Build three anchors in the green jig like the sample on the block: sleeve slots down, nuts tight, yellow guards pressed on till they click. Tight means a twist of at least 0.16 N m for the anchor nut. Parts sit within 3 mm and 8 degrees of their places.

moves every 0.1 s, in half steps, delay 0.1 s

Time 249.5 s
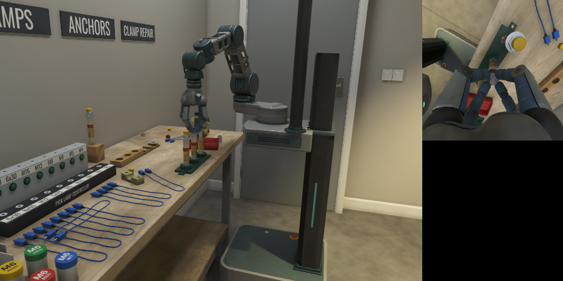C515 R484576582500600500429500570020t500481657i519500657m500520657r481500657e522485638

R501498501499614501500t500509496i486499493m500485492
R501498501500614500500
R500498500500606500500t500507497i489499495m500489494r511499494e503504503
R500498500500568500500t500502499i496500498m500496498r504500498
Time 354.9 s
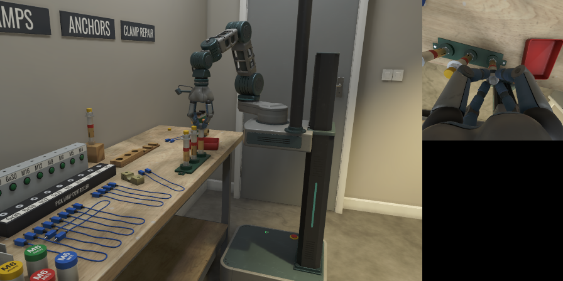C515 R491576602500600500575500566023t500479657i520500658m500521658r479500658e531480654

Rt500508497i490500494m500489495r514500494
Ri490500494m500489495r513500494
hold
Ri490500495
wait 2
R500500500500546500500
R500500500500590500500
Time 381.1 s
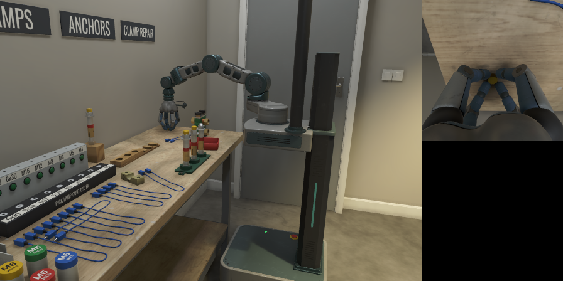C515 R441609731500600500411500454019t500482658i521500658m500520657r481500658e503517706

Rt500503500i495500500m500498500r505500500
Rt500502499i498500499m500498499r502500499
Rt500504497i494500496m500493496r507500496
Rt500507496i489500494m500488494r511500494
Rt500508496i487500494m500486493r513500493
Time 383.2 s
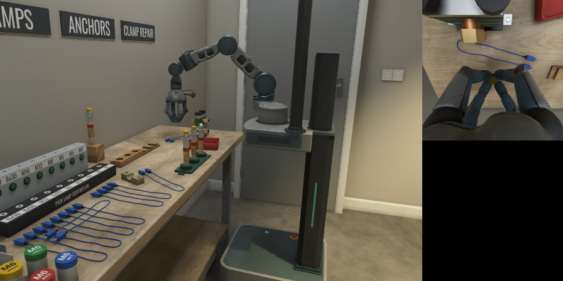C515 R458588689499600501411500454016t500484657i518500657m500519657r483500657e523492686

R543474397
R543472397
R543472397
R541472396
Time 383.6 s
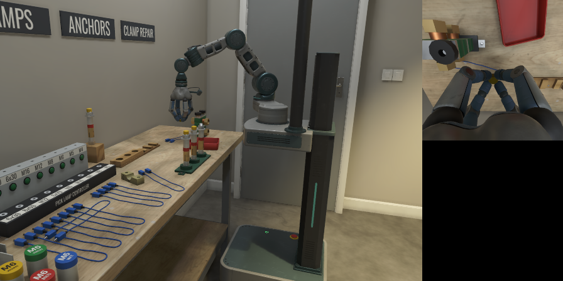C515 R466582667500600501411500454016t500484657i518500657m500519657r483500657e531486678

R541472396
R543472397
R541472399
R541474399
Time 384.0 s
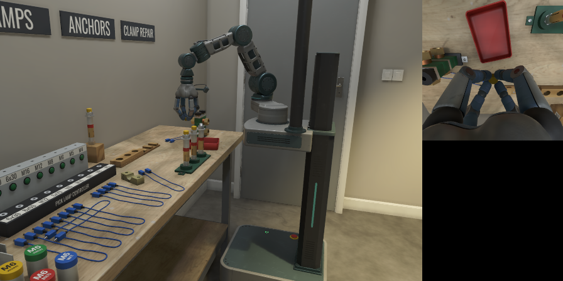C515 R475576645500600501411500454016t500484657i518500657m500519657r483500657e536482671

R543474397
R541472396e511500469
R541472396
R541472399
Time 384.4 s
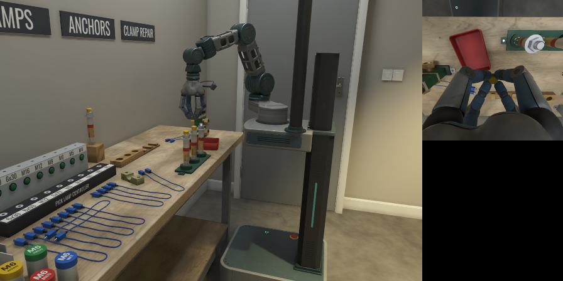C515 R483570623500600501411500454016t500484657i518500657m500519657r483500657e537481664

R539474404
R536478413
R527490434i488501494
R516504457
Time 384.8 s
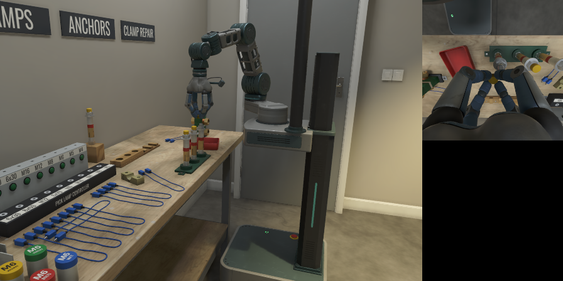C515 R490566605500600501411500454016t500484657i518500657m500519657r483500657e536482657

R508512480
R503512494
R500510500
hold
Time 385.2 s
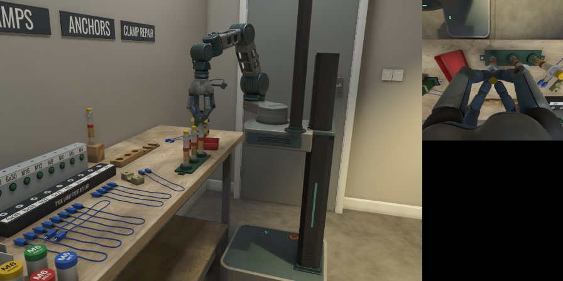C515 R491568602500600500411500454016t500484657i518500657m500519657r483500657e535482655

hold
hold
R499506501
R499512501
R500516503
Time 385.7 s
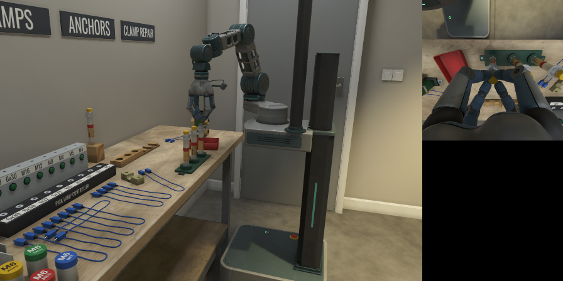C515 R491569603500600500411500454016t500484657i518500657m500519657r483500657e535483655

R501516501
R500516500
R500516500
R500516500
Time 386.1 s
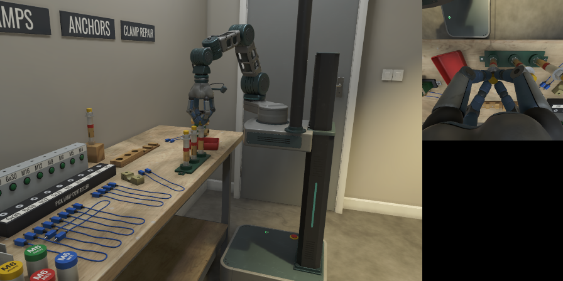C515 R491573603500600500411500454016t500484657i518500657m500519657r484500657e535483655

R501520501
hold
hold
R499516501
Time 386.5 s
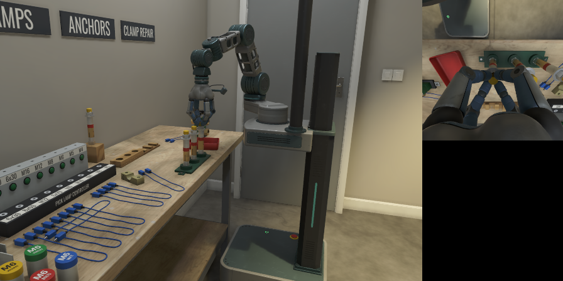C515 R491573603500600500411500454015t500484657i518500657m500518657r484500657e535483654

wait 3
Rt500513493i480500489m500479489r521500489
R500522503t500521487i468500479m500468479r532500479
R500528503t500523485i465500476m500464475r535500475
R500532503t500523486
R499534501
R499536501
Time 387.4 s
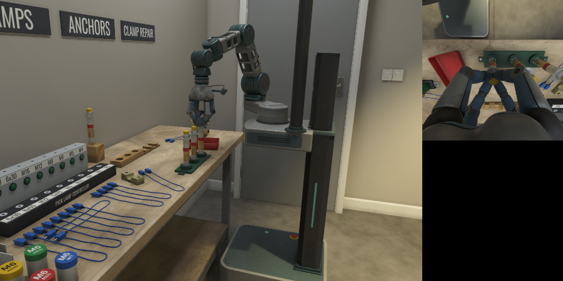C515 R491574603499600499411499454013t500486655i517500656m500518657r485500656e534483654

hold
hold
R500524503
R500512503
R500500503
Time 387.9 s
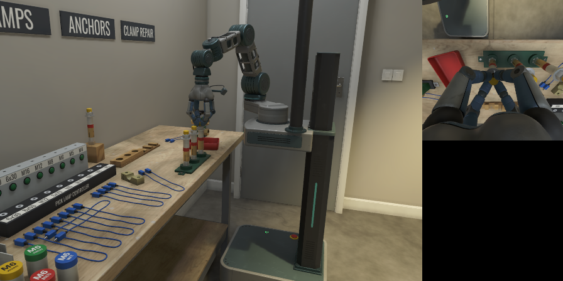C515 R491574603499600499411499454013t500486655i517500656m500518657r485500656e534483655

R499492501
R500492500
R500492500
hold
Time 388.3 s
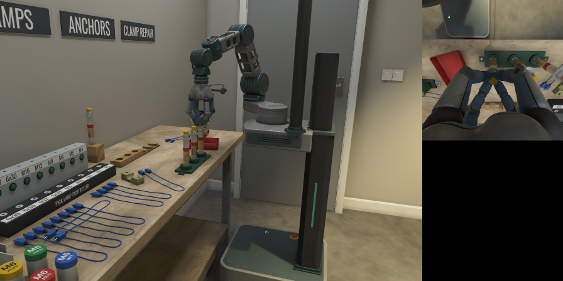C515 R491573603500600500411500454014t500486656i517500656m500518657r484500656e534483655

hold
hold
R500500500
R500504500t500517490i473500483m500472483r527500483
Rt500506497i490500495m500490495r510500495
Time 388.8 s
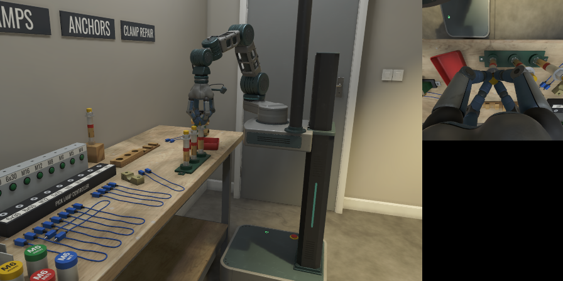C515 R491573603500600500411500454013t500486656i517500656m500518657r484500656e534483655

Rt500499500i501500500m500501500r499500500
Rt500497500i503500500m500503500r497500500
Rt500495500i505500500m500505500r495500500
Rt500489500i510500500m500510500r489500500
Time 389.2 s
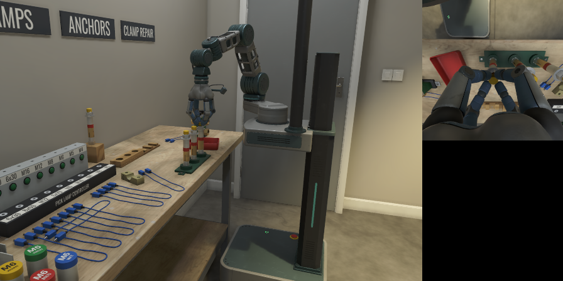C515 R491573603500600500411500454019t500483656i520500657m500521657r481500657e534483655

Rt500489501i510500500m500508500
Rt500493501i506500500m500505500r493500500
Ri502500501m500501500
hold
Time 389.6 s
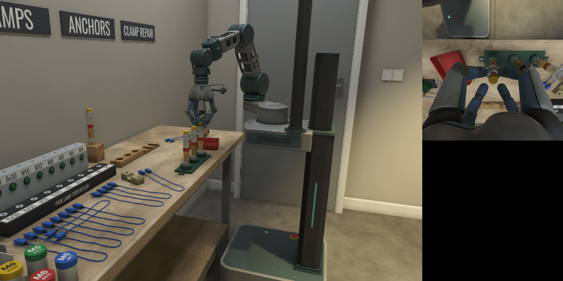C515 R491573603500600500411500454038t500472657i529500657m500529657r472500657e534483655

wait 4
R500502500
hold
hold
hold
R500488500
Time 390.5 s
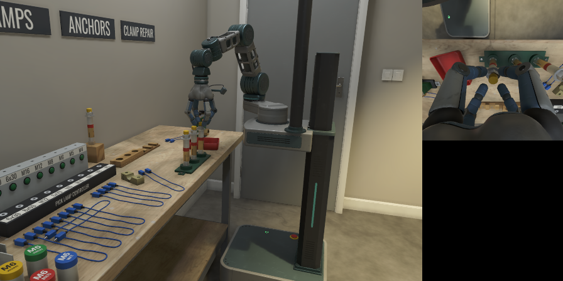C515 R491573603500600500411500454038t500472657i529500658m500529657r471500657e534483654

R500474500t500493500i506500499m500506500r494500500
R499452501t500482500i518500499m500518500r482500500
R496436502t500471500i529500500m500529500r471500500e510494512
R487422505t500465500i536500500m500536500r464500500
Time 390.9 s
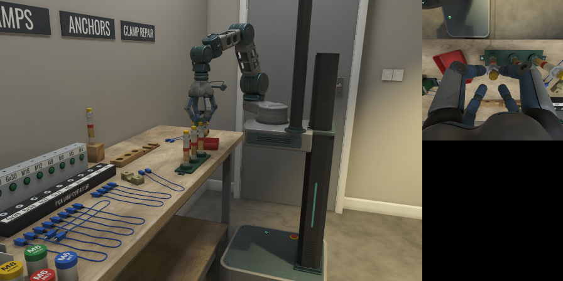C515 R491566603500600500411500454059t500460657i538500657m500538658r462500657e536482656

R480416506t500464500i539500500m500539500r461500500
R475422506t500463500i535500501m500535501r465500501
R472432506t500476499
R479450508t500487499i516500499m500516499r483500499
